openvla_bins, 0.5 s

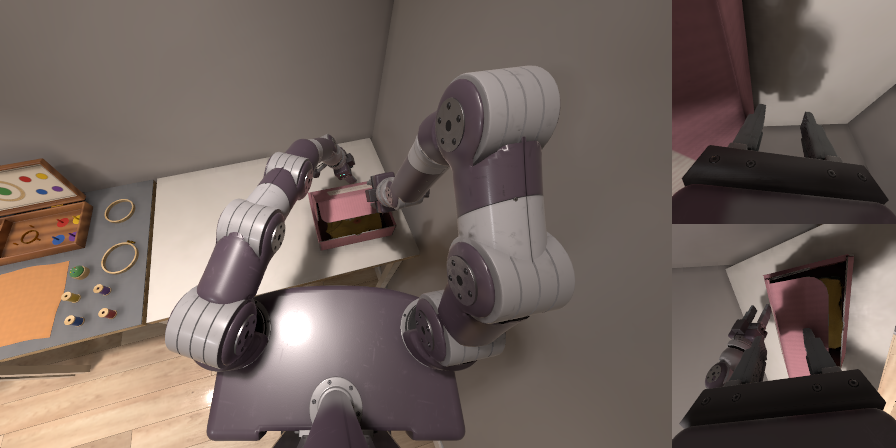R 111 -89 759, -14 -10 99, 19 97 12, 52. L 55 -191 995, 40 18 90, -21 -93 28, 50. Base. Head 0 62. Camera 1647, 0 -47 -88

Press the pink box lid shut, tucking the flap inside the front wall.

128 128 128 128 128 128 142 132 133 138 128 128 128 137 128 128 128 128 128
